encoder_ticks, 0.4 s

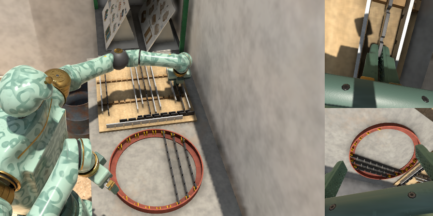R joints 131 47 -84 120 156 -106 49, 370 -129 311, 10 26 -96, -89 45 3, 110. L joints 81 60 -73 53 98 -111 -41, 506 633 37, -12 33 -94, 94 34 0, 5. Torso joints 300. Base. Camera 612 -595 1176, -9 67 -74, 98 17 3
3541,2580,1095,3411,3826,840,2605,110,2974,2730,1222,2653,3162,786,1579,5,300,0,0,2048

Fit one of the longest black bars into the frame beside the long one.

3541,2581,1095,3412,3826,841,2605,110,3003,2739,1230,2670,3185,733,1601,0,300,0,0,2048
